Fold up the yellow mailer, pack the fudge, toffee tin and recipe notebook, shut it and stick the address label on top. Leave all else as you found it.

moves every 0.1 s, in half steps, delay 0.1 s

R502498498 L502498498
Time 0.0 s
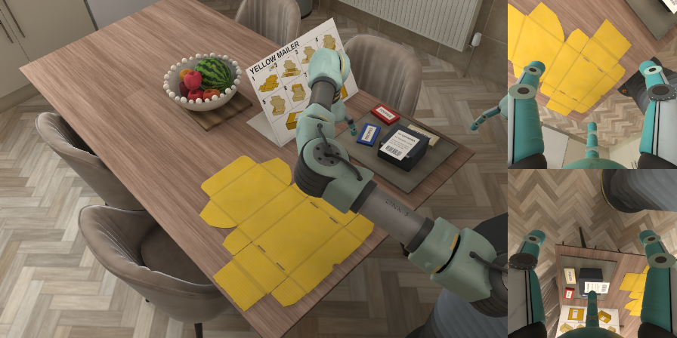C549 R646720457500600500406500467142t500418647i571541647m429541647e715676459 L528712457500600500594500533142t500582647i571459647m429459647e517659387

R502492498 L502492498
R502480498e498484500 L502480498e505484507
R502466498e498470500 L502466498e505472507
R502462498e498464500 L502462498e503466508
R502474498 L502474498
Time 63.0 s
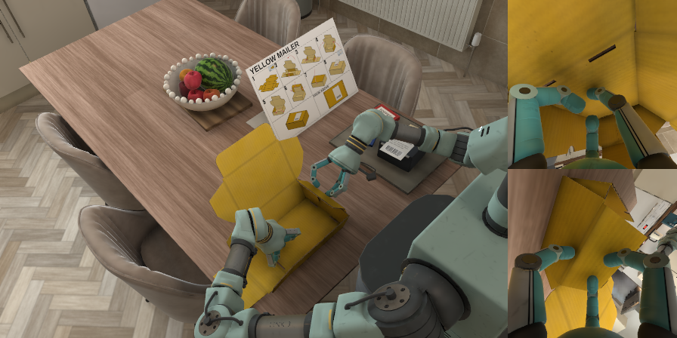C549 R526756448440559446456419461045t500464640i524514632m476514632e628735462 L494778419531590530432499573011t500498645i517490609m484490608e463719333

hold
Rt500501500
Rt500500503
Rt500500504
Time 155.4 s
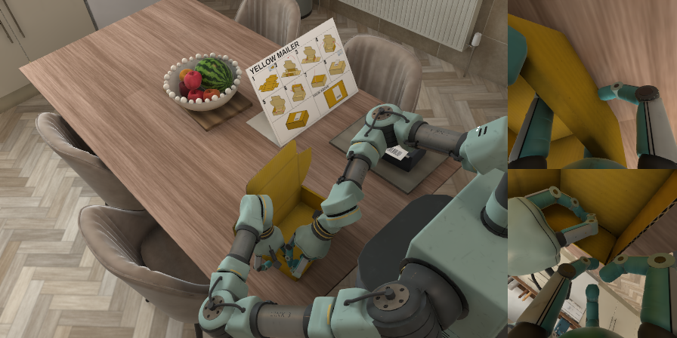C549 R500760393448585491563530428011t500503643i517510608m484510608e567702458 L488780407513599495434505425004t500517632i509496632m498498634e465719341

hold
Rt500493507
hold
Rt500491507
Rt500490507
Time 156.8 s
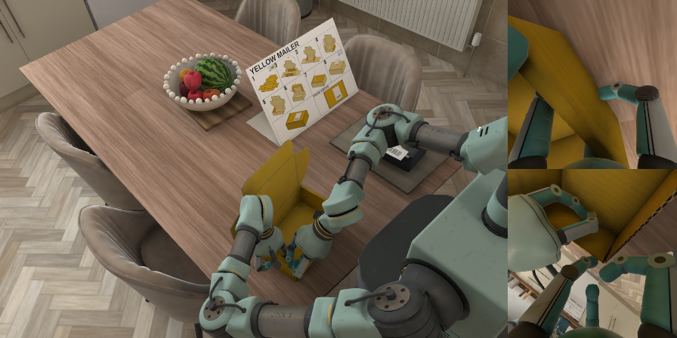C549 R500759393448585490563531429010t500501647i517510608m484510608e567702458 L488780407513599495434505425004t500517633i509496632m498498635e465719341

Li492504493
hold
Rt500486506
hold
Lt500493496m512508489
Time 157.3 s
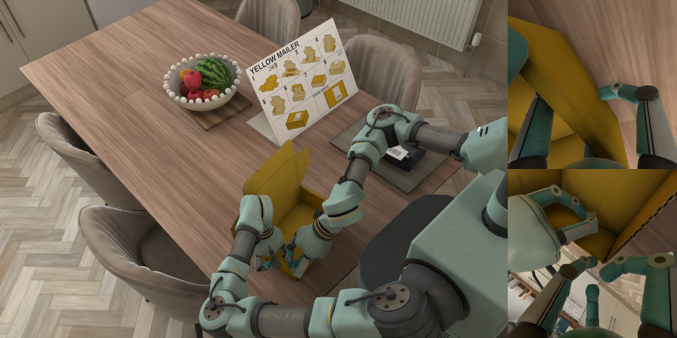C549 R500760393448585491563531429010t500501646i517510608m484510608e567703458 L488780407513599495434505425004t500517633i509496632m498498635e465719341

R509544505
R507534503t500488506
R504524501
R502510500t500489506
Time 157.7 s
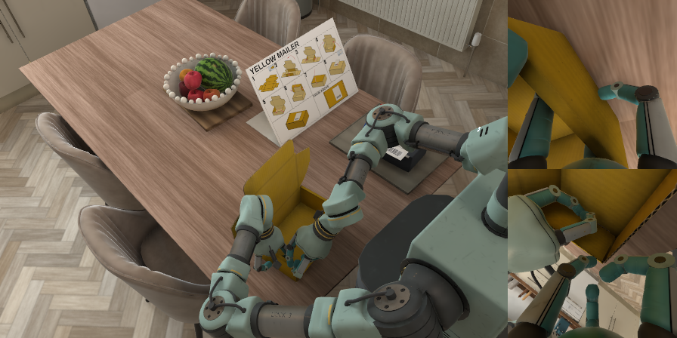C549 R501760393449585491563530429010t500499646i517510608m484510608e567702458 L488780407513599495434505425005t500518633i509496632m498498635e465719341

R500494500
R500478500t500490506
R500464500t500493504
R502466498
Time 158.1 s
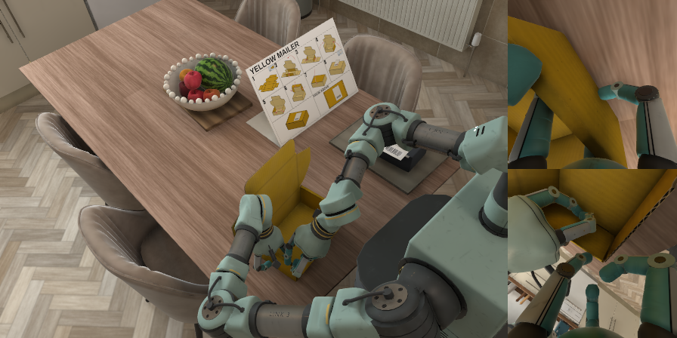C549 R500758393451587491563528428016t500490652i517510608m484510608e566701457 L488780407513599495434505425005t500518633i509496632m498498635e465719341

Rt500507496
R504492499t500509495
Rt500509495e503496504
hold
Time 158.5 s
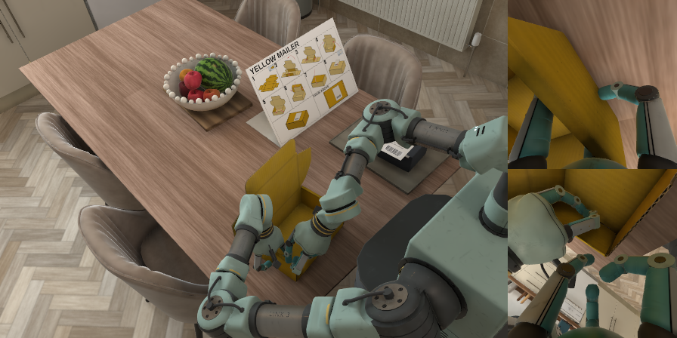C549 R501755393451587491563528428012t500496648i517510608m484510608e565698457 L488779407513599495434505425005t500518633i509496632m498498635e465719341

hold
R506516501 Lt500492494i490505492m513509487
R509530503498500502500 Lt500487491i484508487m519512480
R509536505 Lt500486490i483509485m520513478
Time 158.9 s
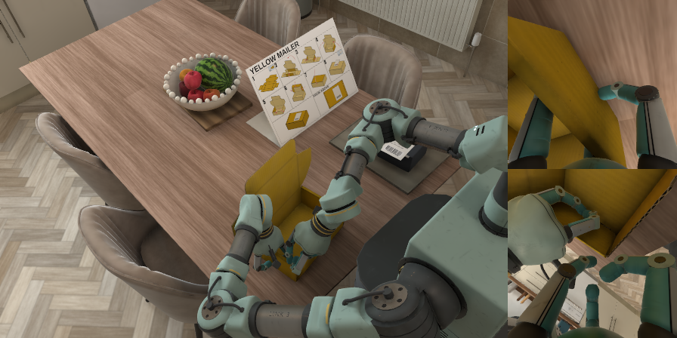C549 R501756393451587491563528428010t500500647i517510608m484510608e565698458 L488779407513599495434505425005t500518633i509496632m498498635e465719341

R507528503 Li483509484
R507524503
R509530503
R509536503t500498502
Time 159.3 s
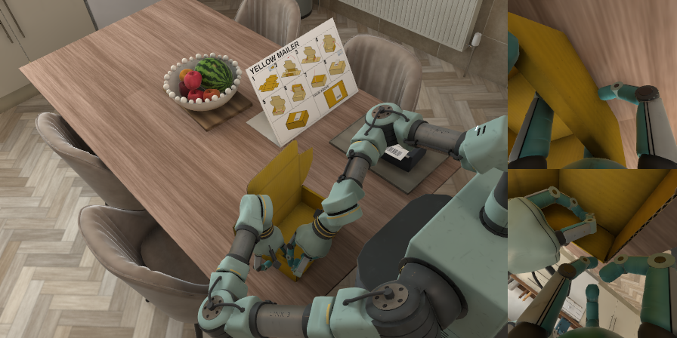C549 R501759393449585490563529428010t500502645i517510608m484510608e567702458 L488780407513599496434505425004t500517632i509496632m499498634e465719341

R509538505
R511536502
hold
R511536502
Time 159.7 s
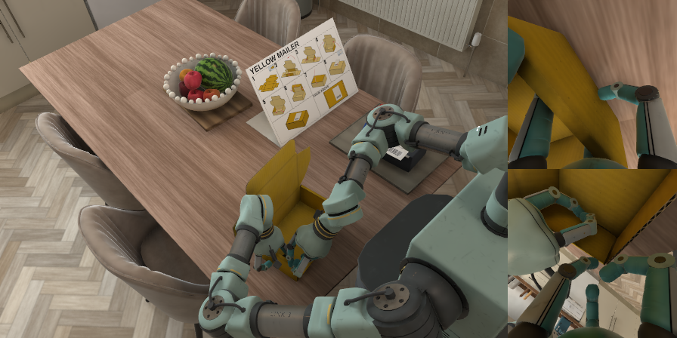C549 R501760393448585490563530428011t500503644i517510608m484510608e568703458 L488780407513599495434505425004t500517632i509496632m499497634e465719341

Rt500496504
hold
Rt500495504
Rt500494505
R511538502
R511542502t500493505
R511546502
Rt500492506
Rt500492506
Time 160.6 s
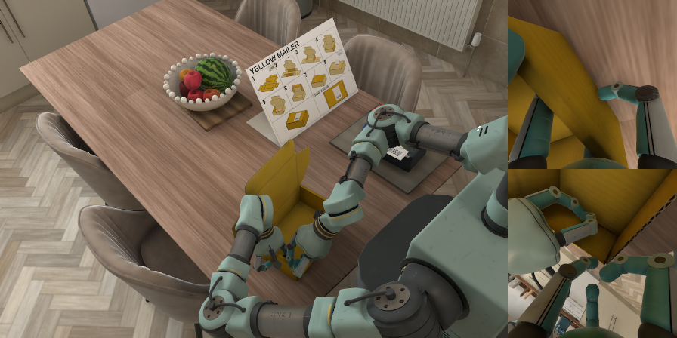C549 R501760393447584490563531428011t500502645i517510608m484510608e568703458 L488780407513599495434505425004t500517632i509496632m499498634e465719341

Rt500491506
hold
Rt500490506
hold
hold
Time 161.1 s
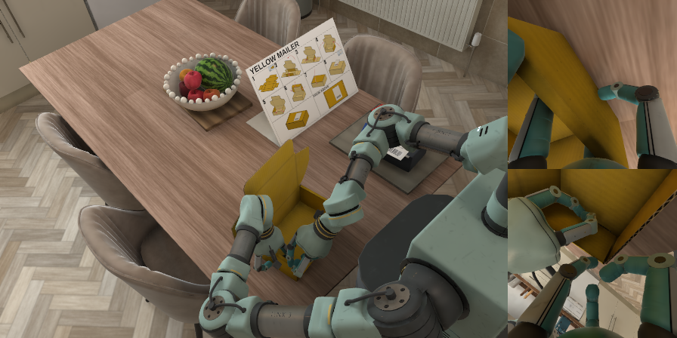C549 R501760393447584490563531428010t500502646i517510608m484510608e568703458 L488780407513599495434505425004t500517632i509496632m499498635e465719341

Rt500490506 Lt500488492i485508487m518512481
Lt500490493i487507489m516510484
Lt500491494i488506491m515510486
Rt500490506 Li489505491m514509486
Lt500492495i490505492m513509487
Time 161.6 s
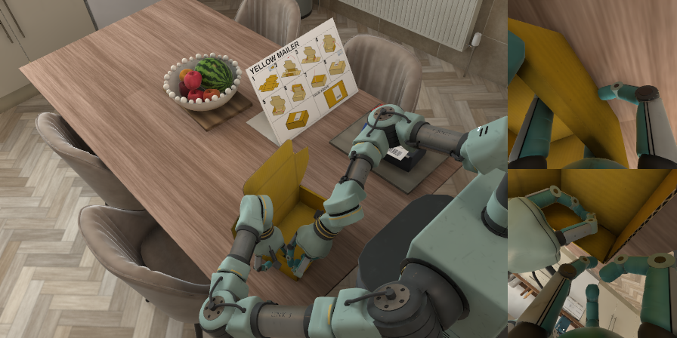C549 R501760393447584490563531428010t500501646i517510608m484510608e568704458 L488780407513599495434505425004t500517633i509496632m498498635e465719341

hold
Rt500490506 Lt500493495i491504493m512508488
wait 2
R509534503501502494500t500489507 Lt500489493i487507489m516511483
R506520501499502496500e500504498 Lt500486490i483509484m520513477
R502508502500500498500e500498502
R499496504500496498500t500489506
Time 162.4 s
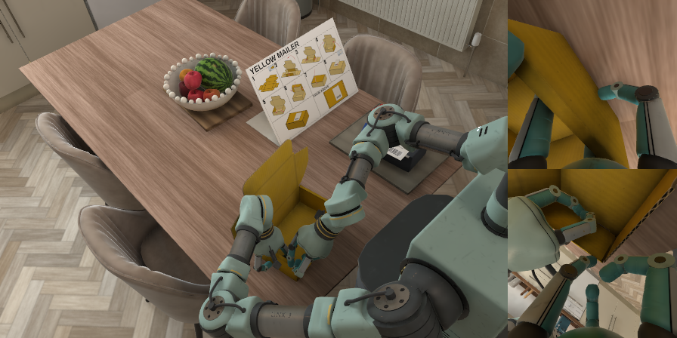C549 R501759393447584490563531428010t500500648i517510608m484510608e568703458 L488780407513599495434505425004t500517633i509496632m498498635e465719341

R497486509501486496500t500491504 Lt500486490
R498478512503480493500
R500478510503482493500
hold
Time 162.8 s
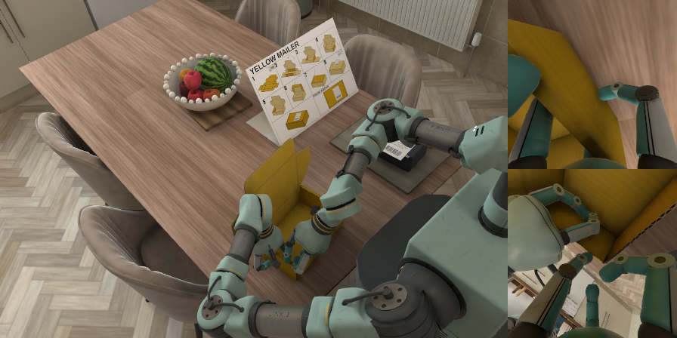C549 R501757395450586486569529434015t500491652i517510608m484510608e569700460 L488779407513599495434505425004t500517632i509496632m498497635e465719341

Rt500506497
Rt500508495
hold
Rt500504497
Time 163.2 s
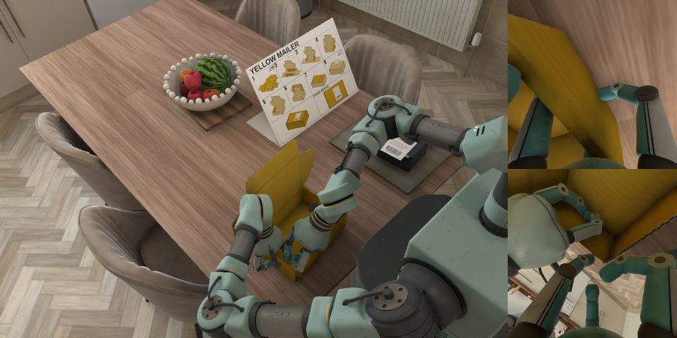C549 R501756395452586485571529436011t500497649i517510608m484510608e569698461 L488779407513599495434505425004t500517632i509496632m499497634e465719341

Rt500502499
hold
R504504497500498500500 L502500500
R504512497 L502504500
R504516499
R502514500
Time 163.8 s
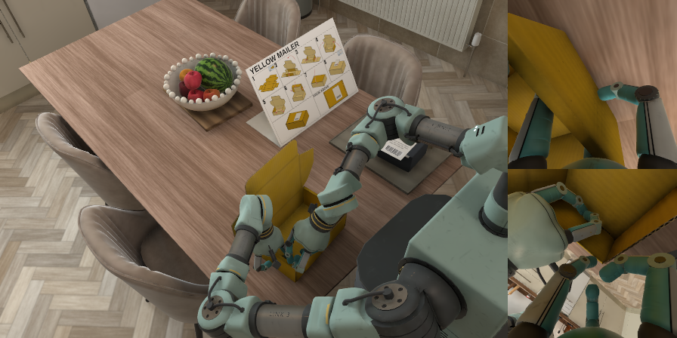C549 R501758395452587485572529436009t500500647i517510608m484510608e569698460 L488780407513599495434505425004t500517632i509496632m499497634e465719341

R502508500 L504498499
hold
hold
R504512499
R504518499t500499501
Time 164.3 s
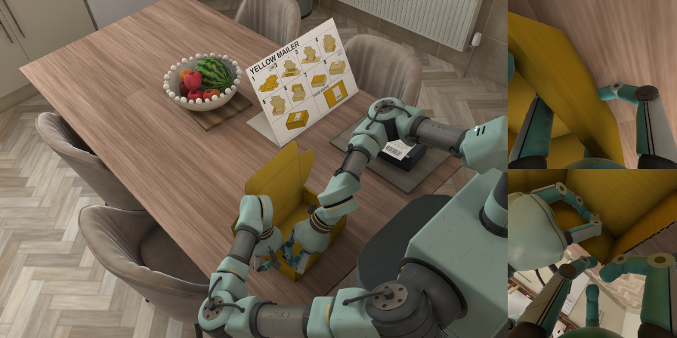C549 R501759395452586485572529437010t500501646i517510608m484510608e569699460 L488780407513599495434505425004t500517632i509496632m499497634e465720341

R504524499t500498501
R506530499
R506536499t500497502
R508540499
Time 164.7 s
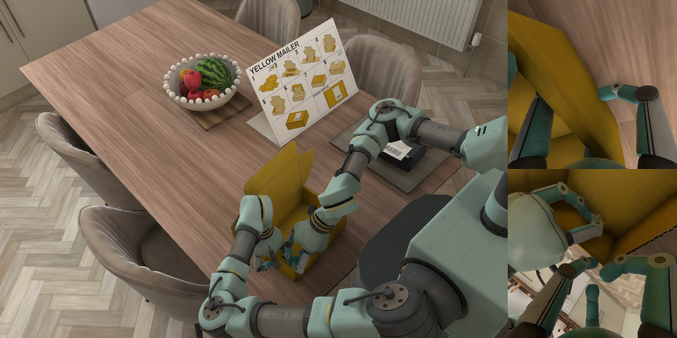C549 R500759395450585485571530437011t500502645i517510608m484510608e569700460 L488780407513599495434505425004t500517632i509496632m499497634e465720341

R508544499
R510548498t500497503
hold
hold
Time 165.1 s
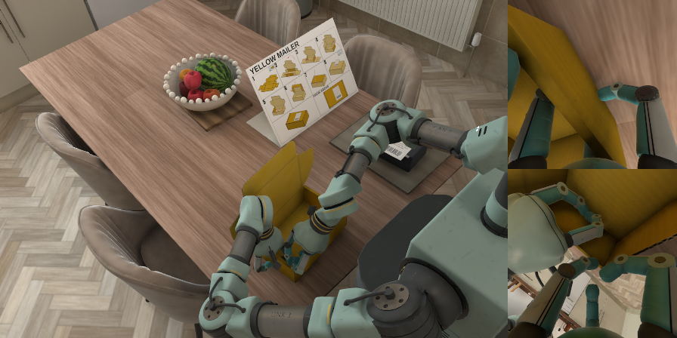C549 R500760395450585484571530437011t500503643i516510608m484510608e570702460 L488781407513599495434505425004t500516631i509495632m499497635e465720341

hold
Rt500495505
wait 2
R506524499501500496500t500493506 Lt500493496i490505492m511508489
R506506499502500498500 Lt500499500i499500500m501500500
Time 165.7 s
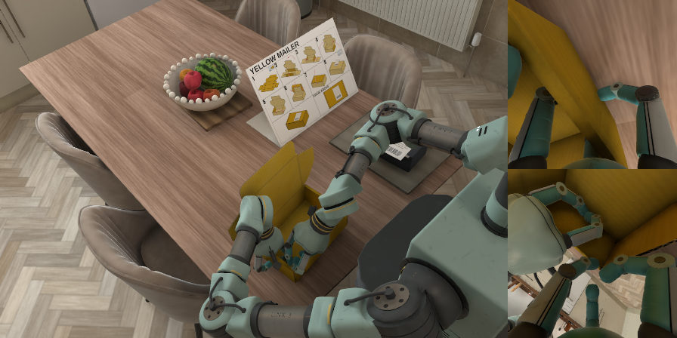C549 R500760395450585484571530437011t500504643i516510608m484510608e570702460 L488781407513599495434505425004t500516631i509495632m499497635e465720341

R509488503t500491507e501486506 Lt500502500i501499500m499499500
R516470512502504498500t500490507e506472513 Lt500503500i502499500m498499500
R536460537501510496500e525458530 L505494495t500503499i503498499m497499499
R560460559502514489500t500500499 L509488493t500507500i507496500m490496498
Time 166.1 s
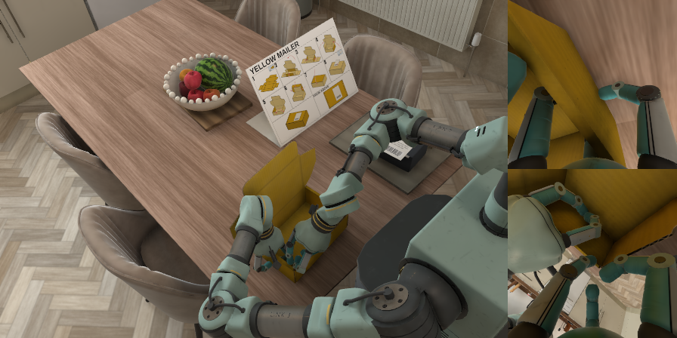C549 R501759396450585484571530436012t500496650i517510608m484510608e571700461 L488780407513599495434505425009t500519632i511494633m497495636e465720341

R563476581506512477500t500503497 L514470488t500515501i514492500m474487498
R547490594509508466500t500505497 L516450487t500515508i519489506m472486503
R527502597510504458500t500504497 L518422485t500523514i522487513m473486512
R515508595509502456500t500503498 L513404482502500500500
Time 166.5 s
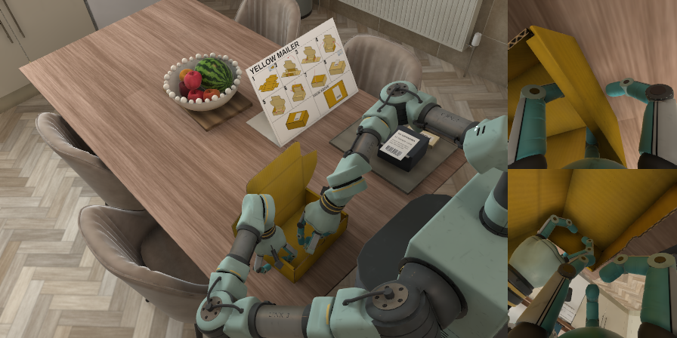C549 R510754408459591490570524432011t500497649i517510608m484510608e577691468 L489776405513599496434505425041t500532634i523487634m477486635e464718340

R510510592509502456500 L489402469516500501500t500509507i510494508m491495508
R509510586508500460500 L461414456535500505500t500499502
R509506557506500473500 L432432440554502506500t500499501
L412442431566502508500t500498499
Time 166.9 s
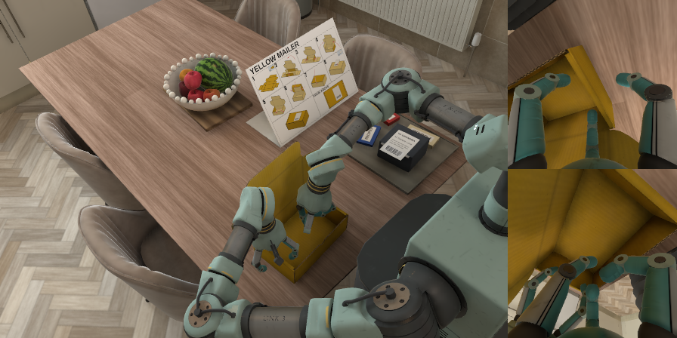C549 R513757425484599496573509432009t500500647i517510608m484510608e577683469 L488761401512599504434511426077t500547647i540477646m460477646e459711332

L402448428570504509500t500500499e512480279
L400450433573502511500
L401452461573504511500t500501500
L400458497575504511500
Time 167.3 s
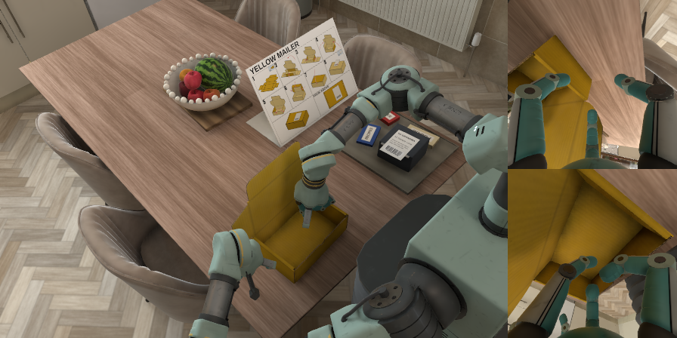C549 R514757428490599497574505433009t500500647i517510608m484510608e576681469 L472752390507590543431536437076t500546646i540477647m460477647e461708296

L401466542573502511500
L406476571569500511500
L411482591564500510500
L418486594560500509500
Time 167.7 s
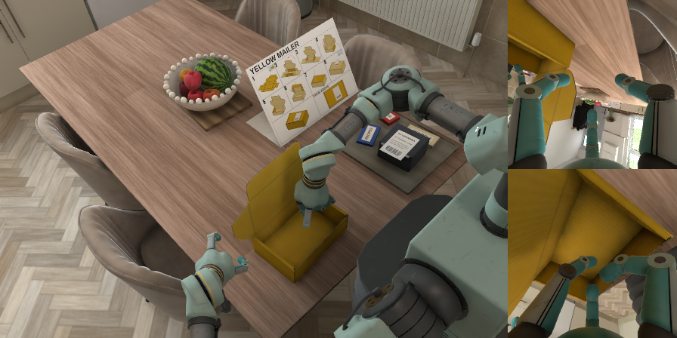C549 R514757429490599497574506432009t500500647i517510608m484510608e576682469 L454745395503565576427554458076t500546646i540477647m460477647e466707281

L442490570544500507500
L472494539
hold
hold
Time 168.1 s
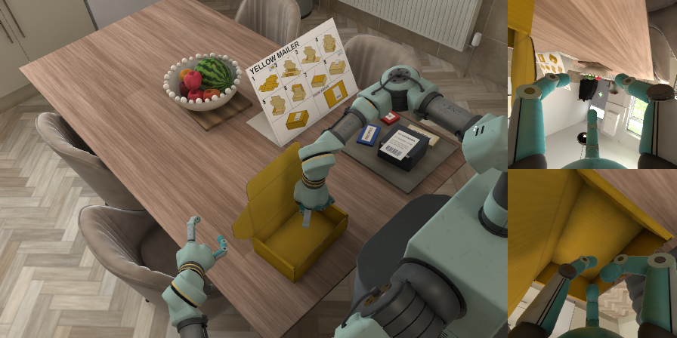C549 R513757429490599497574506433009t500500647i517510608m484510608e576681469 L442743408501541591425560474076t500546646i540477647m460477647e468719288

hold
hold
hold
L504498501
L506498501
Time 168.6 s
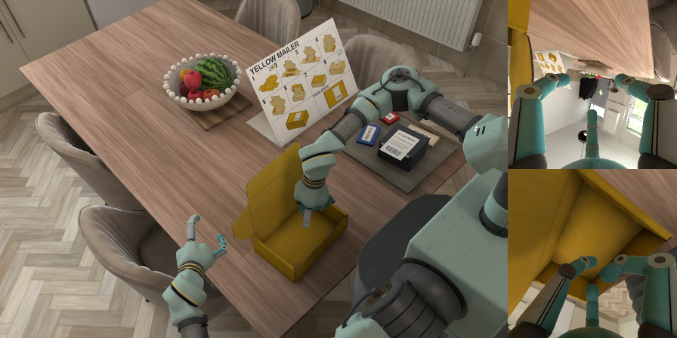C549 R514757429490599497574506433009t500500647i517510608m484510608e576681469 L442743408501541591425560474076t500546646i540477647m460477647e469719289

hold
hold
L504498501
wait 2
R500538500 L507496503
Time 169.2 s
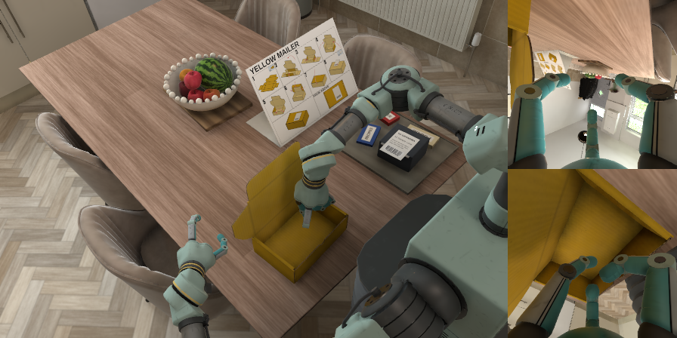C549 R514757429490599497574506433009t500500647i517510608m484510608e576681469 L443743409501541591425560474076t500546646i540477647m460477647e469720289

R500580498502502500500 L511496506498502498500
R500608498502504500500 L516496510
R500602498 L516496512498502498500
R500578498 L516496512
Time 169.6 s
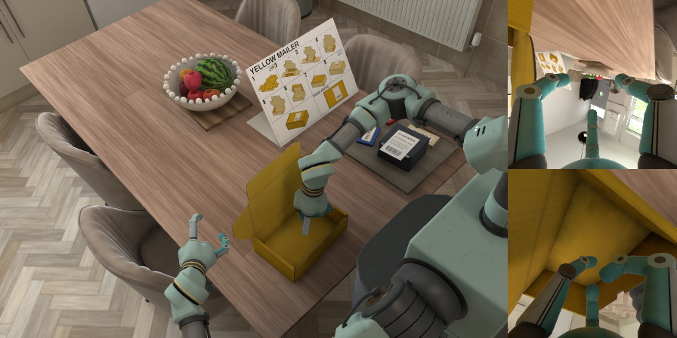C549 R513768428490599498573506432009t500500647i517510608m484510608e575689467 L444743409502542591425561474076t500546646i540477647m460477647e468720290

R502554498 L518496511500502498500
R502538500 L518498511498502498500
R506530499 L520498509
R508530497 L530496497502502502500
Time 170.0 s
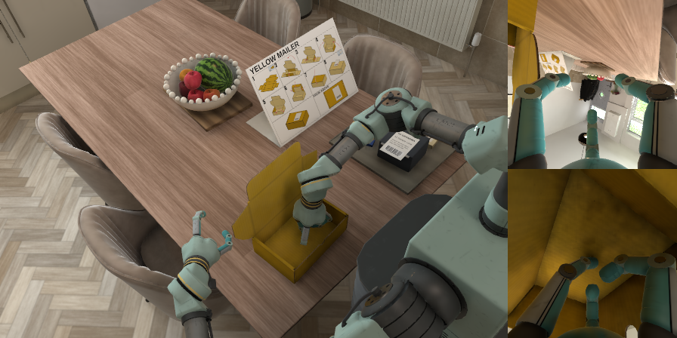C549 R512778429489599499572507431011t500503644i517510608m484510608e575696465 L446743411503542591425561474076t500546646i540477647m460477647e468720291

R511528494t500496503 L542494485507502505500
Rt500494505 L554494471509502509500
Rt500492506 L562492468510502511500i501498500e517494451
L568492471507506509500
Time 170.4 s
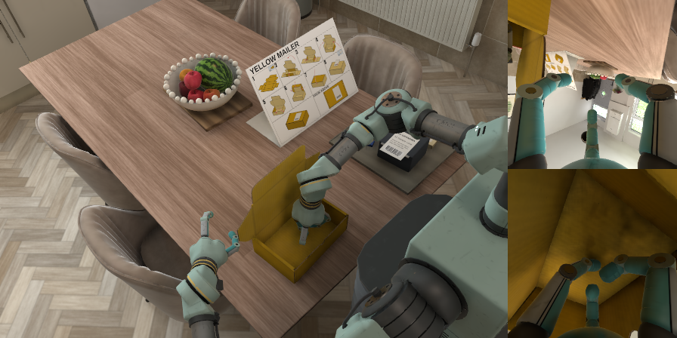C549 R511779429489599499572508431013t500506641i517510608m484510608e574697465 L452743410503540592423560477075t500546646i538480647m460477647e470721288

Rt500490507 L570494481505514505500i502496500
Rt500489508 L564498498496530499500i503495500
Rt500489508 L557502515484544490500i503495500
Rt500488509 L549498531477554485500
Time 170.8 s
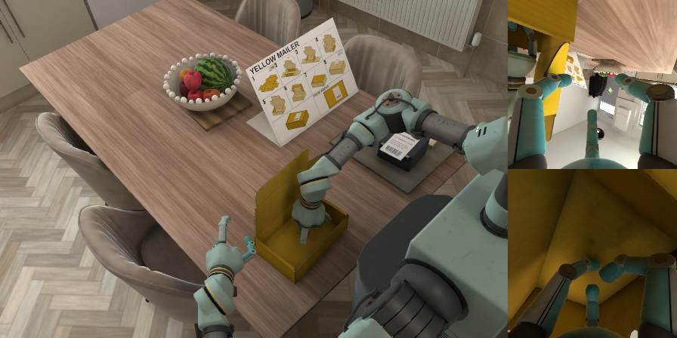C549 R512779429489599499572507431013t500506642i517510608m484510608e574697465 L464742406509538592420558484075t500546646i538479647m460477647e471719283

Rt500487509 L546496537473558482500i503496500
L543494542471556482500i503496500
Rt500484510 L540494546469552483500
Rt500483510 L537494557471536482500
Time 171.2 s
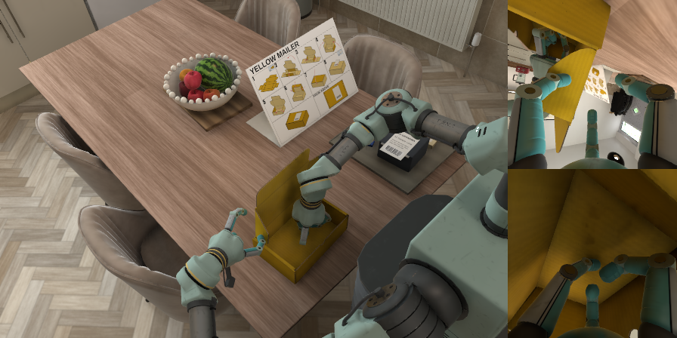C549 R512779429489599499572507431013t500506642i517510608m484510608e574697465 L472743411541548577423564501076t500546646i539478646m460477647e464717297

Rt500482511 L531494566477518483500
Rt500481511 L520498574484504488500
Rt500479511 L506500576491500491500
L493500570493498495500
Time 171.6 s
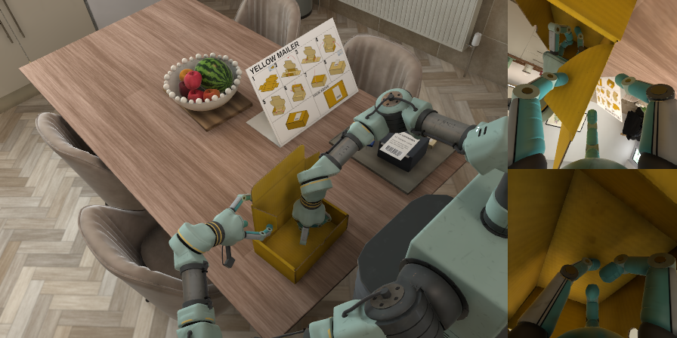C549 R512778429489599499572507431013t500505644i517510608m484510608e574696465 L478742421558553562431572504079t500546646i543475646m460477647e461716317

L483498561i498499501
Rt500479510 L486498541i497500501
Rt500478511 L491498522i496501501
Rt500477511 Li494502500
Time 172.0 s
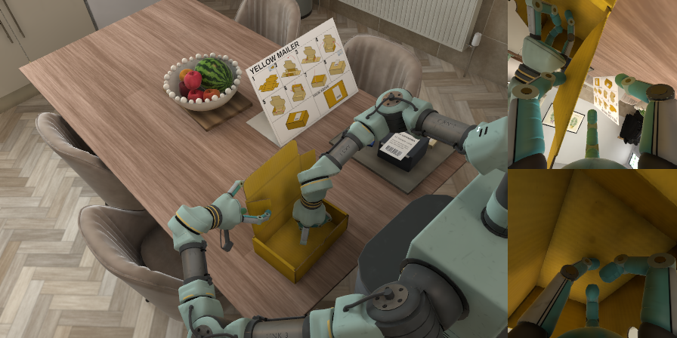C549 R512778429489599499572507431012t500505644i517510608m484510608e574696465 L476742432559553561433574502080t500546646i544474647m460477647e461716329

hold
Li494502499
Rt500477510 Li494502499
Li495502499
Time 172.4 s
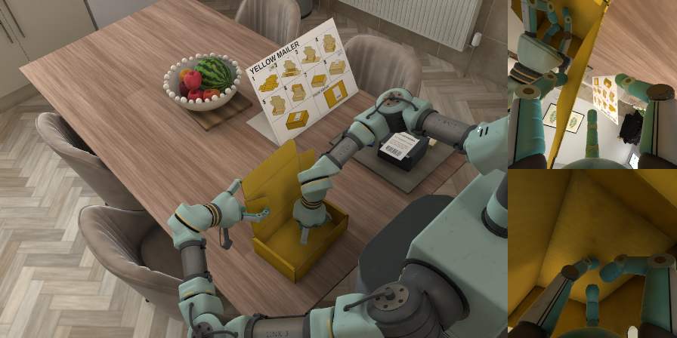C549 R512778429489599499572507431012t500504645i517510608m484510608e574696465 L475742432559553561432574501078t500546646i542475647m460477647e461716330

Rt500476510
Li495502500
Li496503500
Rt500475510
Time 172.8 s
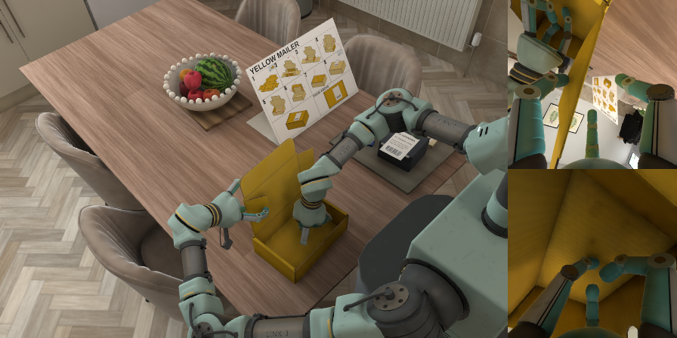C549 R512778429489599499572507431012t500504645i517510608m484510608e574696465 L475742432559553561432574501077t500546646i540476647m460477647e461716329

Rt500475510
Rt500474510
hold
Rt500474511
hold
Li497502499
Rt500474511
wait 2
L512500474
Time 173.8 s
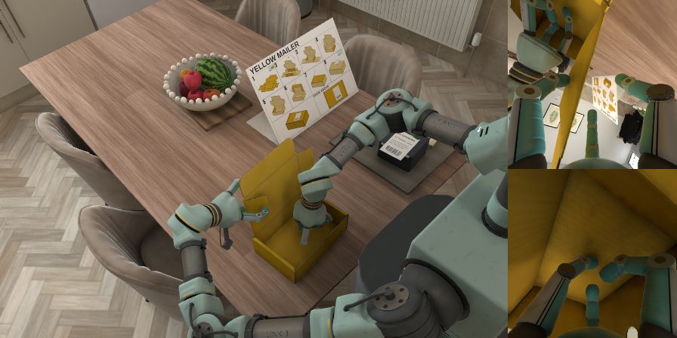C549 R512778428489599499572507431010t500502644i517510608m484510608e574697465 L475742432559553561432574501076t500546646i539477646m460477647e461716329

L518500449i498502500
L511500427
Rt500475512 L494498422
L470498426i500501500
